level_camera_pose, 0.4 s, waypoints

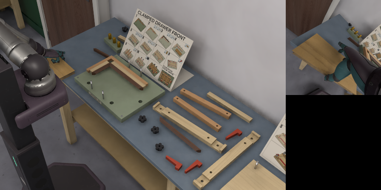R -527 1425 1664, 0 100 0, 70 -1 72, 96, tips 16 -2 124, 27 145 96, 3 116 125, -10 40 66, -21 39 59. Base. Camera 1440, 0 71 70, 100 0 0
R368856666500600500570499572096t500500500i500500500m500500500r500500500l500500500 B500500500

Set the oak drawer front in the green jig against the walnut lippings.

R368855666500600500570500572096t499504500i500501499m501482504l500500499
